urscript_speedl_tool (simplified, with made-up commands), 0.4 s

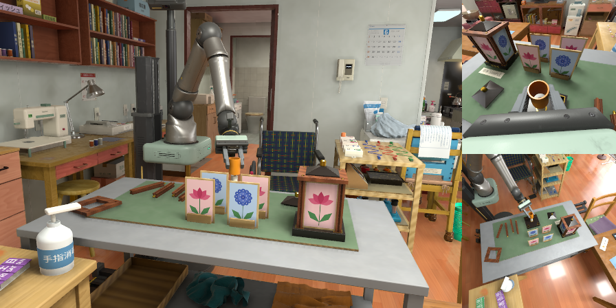R 18 271 1139, 13 54 -83, -99 0 -15, 37. Base. Camera 395, 0 20 98, 100 -2 0

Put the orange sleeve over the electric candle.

speedl(in_tool([-0.102, 0.000, 0.064, 0.00, 0.00, 0.00]), a=5)
rq_move(176)
set_base([0.000, 0.000, 0.000])
